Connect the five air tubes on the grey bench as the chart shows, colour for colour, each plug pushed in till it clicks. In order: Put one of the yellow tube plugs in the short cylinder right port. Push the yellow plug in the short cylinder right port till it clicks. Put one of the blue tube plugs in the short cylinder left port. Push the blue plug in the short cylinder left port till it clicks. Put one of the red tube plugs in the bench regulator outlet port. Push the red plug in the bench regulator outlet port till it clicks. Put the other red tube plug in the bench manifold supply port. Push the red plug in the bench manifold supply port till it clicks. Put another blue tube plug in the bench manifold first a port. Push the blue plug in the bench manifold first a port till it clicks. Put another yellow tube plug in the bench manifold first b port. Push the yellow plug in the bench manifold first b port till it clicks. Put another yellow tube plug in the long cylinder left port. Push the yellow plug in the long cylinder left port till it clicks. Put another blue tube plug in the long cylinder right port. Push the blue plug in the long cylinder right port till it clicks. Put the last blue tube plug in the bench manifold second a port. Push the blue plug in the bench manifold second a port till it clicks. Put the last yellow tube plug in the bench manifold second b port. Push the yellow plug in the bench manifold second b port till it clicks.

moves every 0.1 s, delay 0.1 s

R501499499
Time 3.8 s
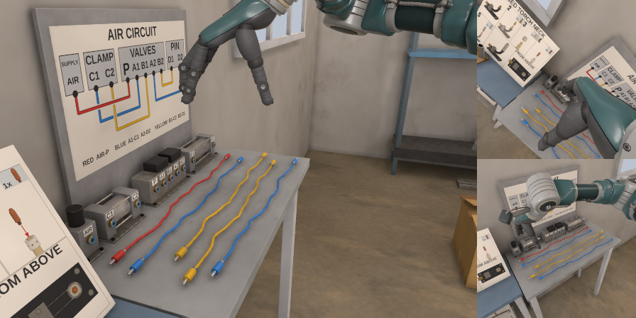C522 R494525384501600500401501512096t515488623i521606624m504606625r487607622l472604602e556494454

hold
Ri501500500r500489501l500498501
R501500498i502500500m501500500r500458494l502476507
Ri502500500m502500500r502437467l506446496
Rm502500500r503450448l507439468
Rl505462455
Rl501489465
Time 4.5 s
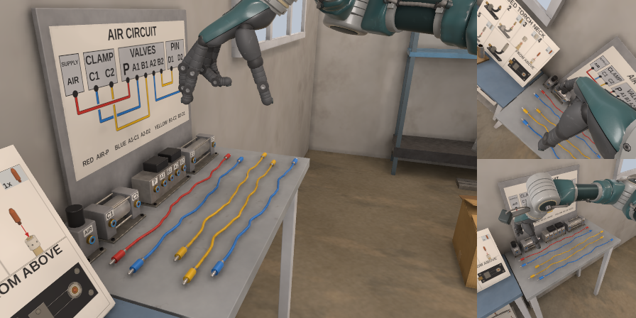C522 R494525384501600500401501512096t515488623i523606624m506606625r490540580l478541586e556494454

Rl500500486
Ri500498501r500500495l500501494
R502499498t500506501i500491501m500494500
R504499498t500511501i500486501m500488500
R504499497t500511501i501488500m500488500
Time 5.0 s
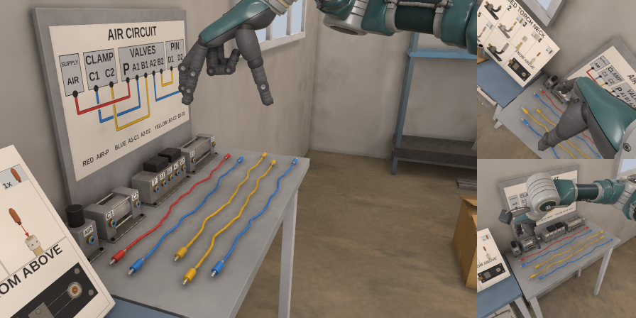C522 R494525384501600500401501512096t515489623i523602625m506605625r490540567l478539561e556494454

R503500498t500512500i501490500m500488500
Rt500513500i500489500m500488500
Rt500512500i500488500m500488500
Rt500513500i500489500m500488500
Rt500511500i500488500m500488500
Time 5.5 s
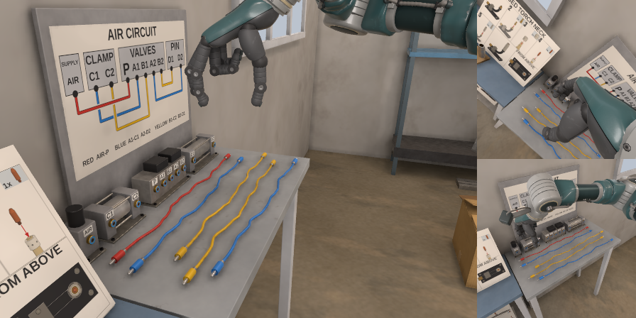C522 R495525383501600500401501512059t515509624i524582626m506584625r490540566l478539560e556494454

R501499498t500510500i500487500m500488500
R502499497t500509500i500494500m500488500
Rt500509500i500495500m500495500
Rt500503500m500496500
Rt500504500
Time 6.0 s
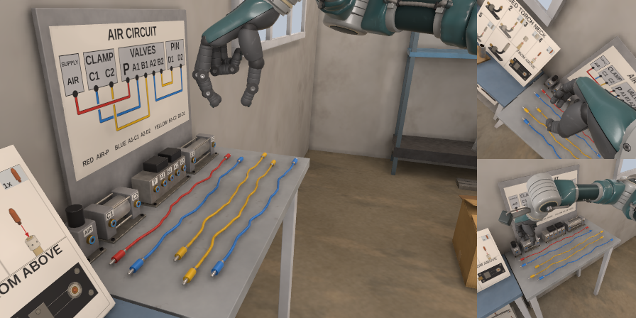C522 R495525383501600500401501512028t515524624i524567626m506567625r490540566l478539560e556494454

Rt500503499i500497499m500497499l500500499
Rt500502500i500500499m500499500
B502494500
Ri500501500 B506485500
Rl501500500 B510475500
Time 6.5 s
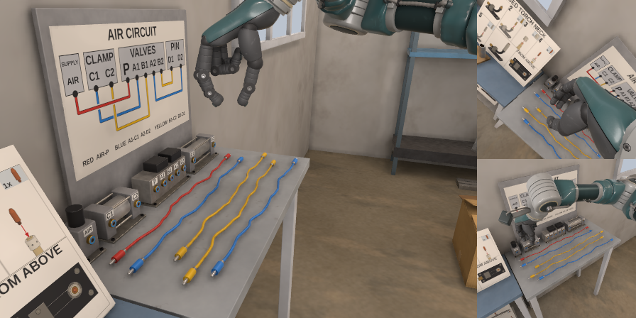C522 R495525383501600501401501512022t515528624i524565625m506565625r490540566l478539559e556494455

B514466500
B516459501
B518455501
R502499498 B519454501
B519454501
